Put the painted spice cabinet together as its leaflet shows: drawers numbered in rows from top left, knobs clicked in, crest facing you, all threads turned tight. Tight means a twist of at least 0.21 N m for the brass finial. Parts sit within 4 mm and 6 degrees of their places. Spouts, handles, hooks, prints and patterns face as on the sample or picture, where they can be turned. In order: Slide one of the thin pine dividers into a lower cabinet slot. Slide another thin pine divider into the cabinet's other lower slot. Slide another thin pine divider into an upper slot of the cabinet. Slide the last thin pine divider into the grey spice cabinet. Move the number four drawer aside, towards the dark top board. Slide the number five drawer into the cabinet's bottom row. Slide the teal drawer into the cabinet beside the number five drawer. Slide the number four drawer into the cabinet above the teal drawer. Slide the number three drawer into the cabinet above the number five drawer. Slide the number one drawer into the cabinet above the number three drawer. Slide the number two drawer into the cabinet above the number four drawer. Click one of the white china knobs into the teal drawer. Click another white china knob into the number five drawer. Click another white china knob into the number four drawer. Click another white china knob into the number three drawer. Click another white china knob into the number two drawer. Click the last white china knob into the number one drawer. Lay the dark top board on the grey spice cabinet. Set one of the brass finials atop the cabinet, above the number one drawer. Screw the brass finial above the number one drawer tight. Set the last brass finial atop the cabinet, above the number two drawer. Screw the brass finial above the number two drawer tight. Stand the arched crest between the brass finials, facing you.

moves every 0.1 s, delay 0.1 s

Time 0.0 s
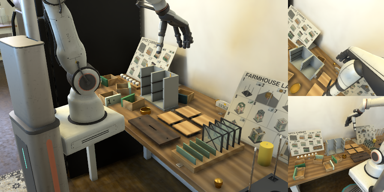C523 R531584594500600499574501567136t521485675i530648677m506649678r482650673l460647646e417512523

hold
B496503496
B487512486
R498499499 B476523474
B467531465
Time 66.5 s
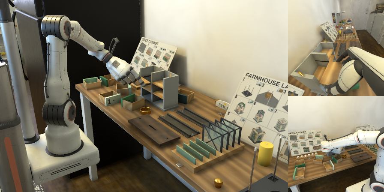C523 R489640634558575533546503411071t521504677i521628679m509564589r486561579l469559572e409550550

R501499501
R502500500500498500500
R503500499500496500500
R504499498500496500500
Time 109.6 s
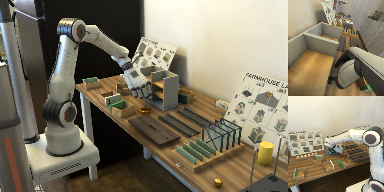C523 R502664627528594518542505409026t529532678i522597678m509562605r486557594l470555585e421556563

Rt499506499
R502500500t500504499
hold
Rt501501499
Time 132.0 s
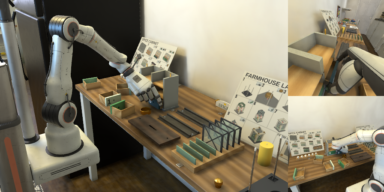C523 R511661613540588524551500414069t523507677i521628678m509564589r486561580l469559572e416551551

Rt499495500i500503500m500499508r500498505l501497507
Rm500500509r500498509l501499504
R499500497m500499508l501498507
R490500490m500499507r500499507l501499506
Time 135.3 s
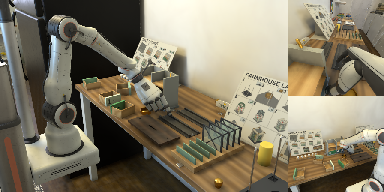C523 R523665594542587526543507410076t522500677i521633678m509562605r486557594l470556584e417550545

hold
hold
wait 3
R499500500
hold
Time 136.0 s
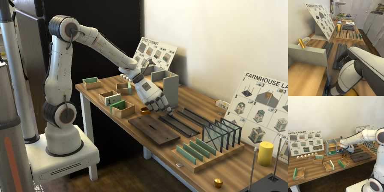C523 R523665594542587526542507410076t521501677i521633678m509562605r486557594l470556584e418551546

hold
hold
R490499503
R479498507
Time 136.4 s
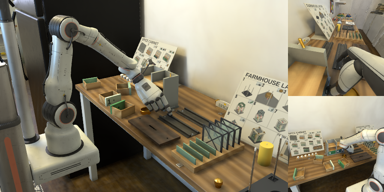C523 R523665595542587526542507410076t521501677i521633678m509562605r486557594l470556584e418551546

R476492508
R479483507
R487468504
R496458501
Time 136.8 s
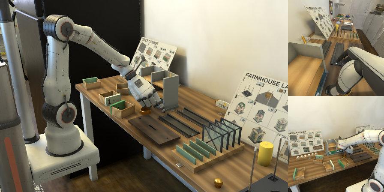C523 R513660598543587526542506410076t521500677i521633678m509562605r486557594l470556584e413550543

R500469500
hold
R501499500
hold
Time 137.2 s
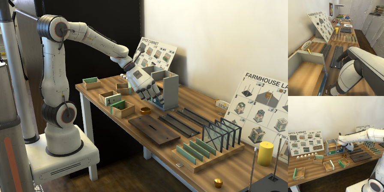C523 R513650599542587526542507410076t521500677i521633678m509562605r486557594l470556584e409549538

hold
R500499499
R500498499
R501498499
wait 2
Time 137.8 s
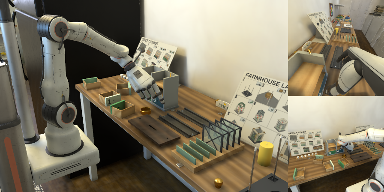C523 R513650599542587526542507410076t521500677i521633678m509562605r486557594l470556584e409549538

hold
B499502500
B495510500
B489520500
B483531500
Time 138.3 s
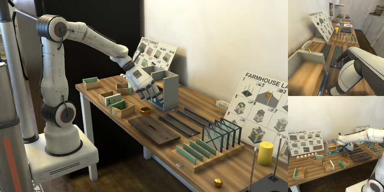C523 R511650600542587526542507410076t521501677i521633678m509562605r486557594l470556584e408549539

R498499500 B478540500
B474546500
B471551500
B469554500
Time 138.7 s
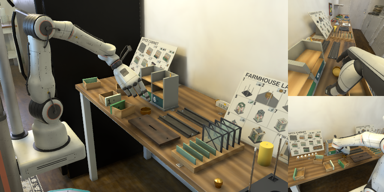C523 R492650610542587526542507410076t521500677i521633678m509562605r486557594l470556584e391549548

B469556500
B470555500
B471553500
B473548500
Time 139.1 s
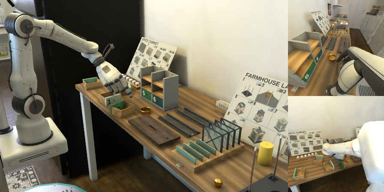C523 R468650624542587526542507410076t521500677i521633678m509562605r486557594l470556584e367549561

B477540500
B482532500
B487524500
B493513500
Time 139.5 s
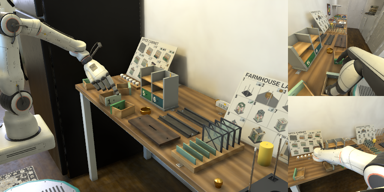C523 R451650633542587526542507410076t521500677i521633678m509562605r486557594l470556584e349549571

hold
hold
hold
hold
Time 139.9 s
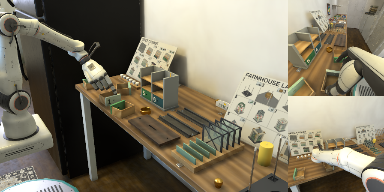C523 R450650634542587526542507410076t521500677i521633678m509562605r486557594l470556584e346549573

hold
hold
R502500494500508501500t500498500i500502500
R504500489500515502500
R506501487499518503500i500501500
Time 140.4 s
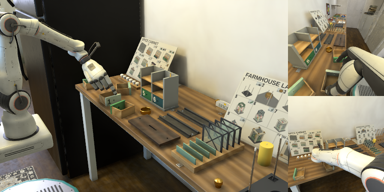C523 R450650633543587524538507408076t521500677i521633678m509562605r486557594l470556584e346549574

R506501486499518503500
R506501486499518503500
R506500486499518503500
R506500487499518503500
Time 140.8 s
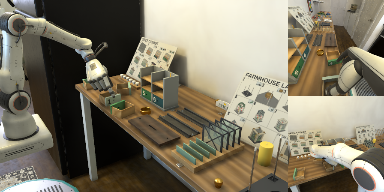C523 R452650627544589512512507401078t521499677i521634678m509562605r486557594l470556584e353550581

R506501487499518502500
R507501487499518502500
R507501487499518503500
R506500486500518503500
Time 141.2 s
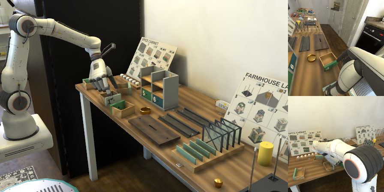C523 R454651621542591500488506401078t521499677i521634678m509562605r486557594l470556584e360553587

R506500486500518502500
R507500486499517502500
R507501486499518503500
R507501486499518503500
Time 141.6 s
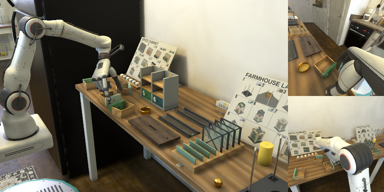C523 R457651614536592488458504409078t521499677i521634678m509562605r486557594l470556584e369557592

R507501486499517503500
R507501486499517502500
R506500487499516502500
R503500492500510501500
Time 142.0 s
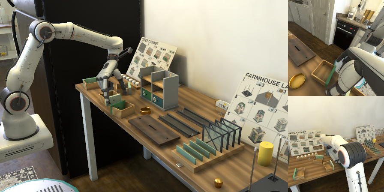C523 R460652608527594478435501424078t521499677i521634678m509562605r486557594l470556584e379562594

hold
R499499499
hold
R499501499
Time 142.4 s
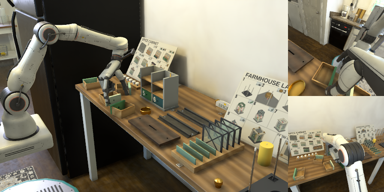C523 R460652606524594476428500431078t521499677i521634678m509562605r486557594l470556584e382563595

R499508500
R499515502
R499517502
R499514500
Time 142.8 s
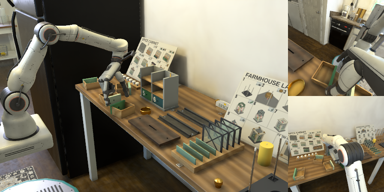C523 R460654606524594476428500430078t521499677i521634678m509562605r486557594l470556584e383564595

R499511499
R499510499
R499511500
R500510500
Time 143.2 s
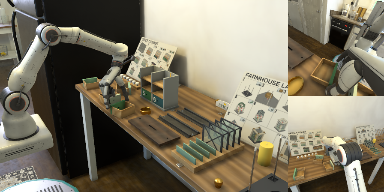C523 R460661607524594475428500430078t521499677i521634678m509562605r486557594l470556584e384565596

R500505499
hold
R499499499
hold
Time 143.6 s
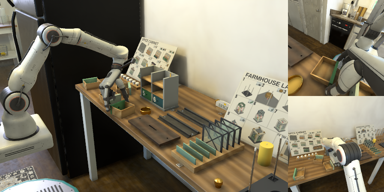C523 R460664607524594475428500430078t521499677i521634678m509562605r486557594l470556584e385566597

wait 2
Rt500506500i500494500
Rt500512500i500489500
Rt500512500i500489500
Rt500506500m500500499r500500499
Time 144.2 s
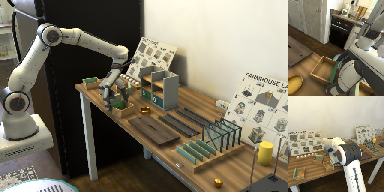C523 R460664607524594476428500430069t521504677i521628678m509562605r486557594l470556584e385566597

Rt501513501i501487501m500500496r500500496l501501497
Rt501523500i501477500m500500495l501501496
Rt501525499i502476499m500500495r500500496
Rt501526498i502474498m500500496r500500496l501501497
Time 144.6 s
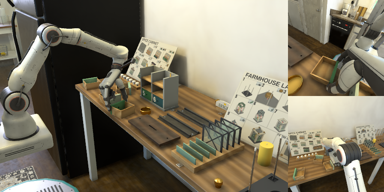C523 R460664607524594476428500430064t522508677i521624678m509562601r486557590l470556582e385566597

Rm500500496r499500496l501501497
Rm500500496r499501496l500501497
Rm500500496r500501496l500500497
R500492499m500500496r500501496l500501497
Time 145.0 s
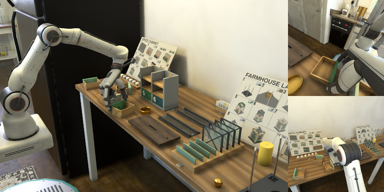C523 R460664607524594476428500430063t522508677i522623678m509562596r486558586l470558578e385566597

R500480499m500500496r500501496l500501497
R502475499500496500500
R507479498500490500500i501475499m500501497r499502498l500501498
R511486496499485500500
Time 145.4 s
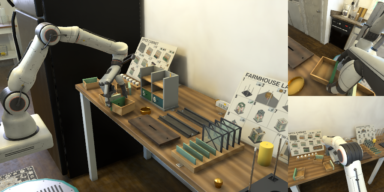C523 R461658607525594477430501428063t521508677i522623678m509562591r486559581l469559574e383564596

R513491496499482500500
R514494496500482500500m500501500r500502499
R514494496500482500500
R514494496500482499500
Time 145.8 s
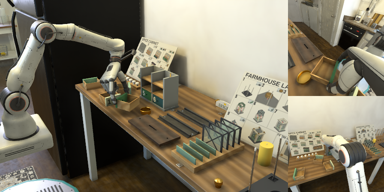C523 R467654606529594483450500413064t521509677i521624678m509563589r486560580l469560573e379561593

R514494496500482499500
R514494495500481499500
R515494495500481499500
R514494496500482499500
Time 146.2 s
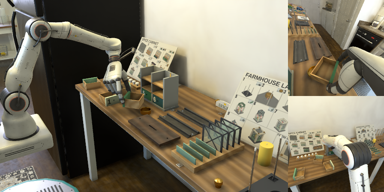C523 R473652604532594492476500403064t521509677i521624678m509564589r486561580l469560573e374558590

R514493496500482499500
R514494496500482499500
R515494495500481499500
R514494495501482499500
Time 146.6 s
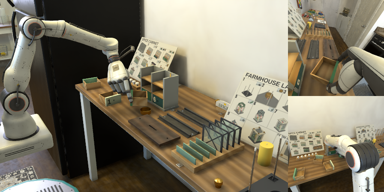C523 R480650603534594501504500400064t521509677i521624678m509564589r486561580l469560573e369555585

R514493496501482499500
R515493496500482499500
R515494495500482499500
R516494497501483499500
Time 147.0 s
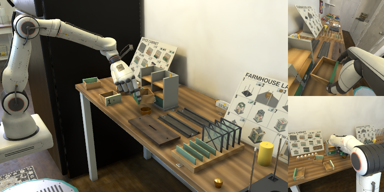C523 R487647602532594511532500405064t521509677i521624678m509564589r486561580l469560573e365553580

R516494499501485499500
R515495501500489499500
R512498503
R507499503
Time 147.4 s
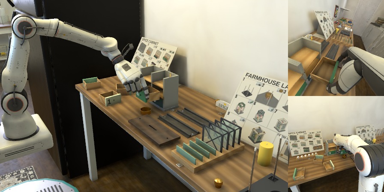C523 R494646602528594518552501415064t521509677i521624678m509564589r486561580l469560573e364552578

hold
hold
hold
hold
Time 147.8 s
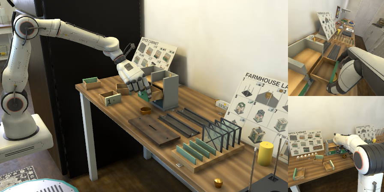C523 R496646603529594518553500415064t521509677i521624678m509564589r486561580l469560573e366553578

R500500501502500497500
R501501502503500495500
R502500502
R503499502501500499500
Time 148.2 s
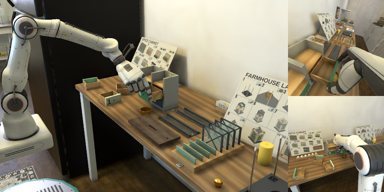C523 R496646603531593520553500415064t521509677i521624678m509564589r486561580l469560573e365553578

R504498502t500526499
R503499502
R502499501
hold
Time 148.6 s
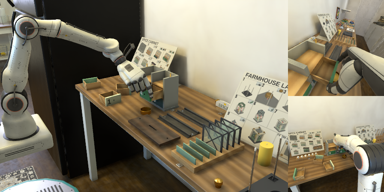C523 R498646605533592521553501415064t521509677i521624678m509564589r486561580l469560573e366553579

hold
hold
hold
R503499502501501499500
R507500504
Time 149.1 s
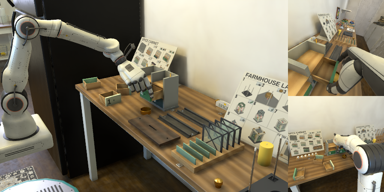C523 R499646605533592521553501415064t520509677i521624678m509564589r486561580l469560573e367553579

R510500507
R513500508
R514499509
R514499509
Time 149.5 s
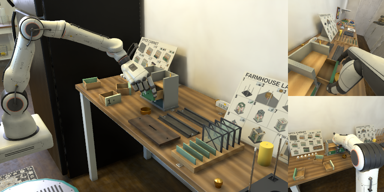C523 R504646608533592521552501414064t520509677i521624678m509564589r486561580l469560573e371555581

R514499509
R513500508
R507499505
hold
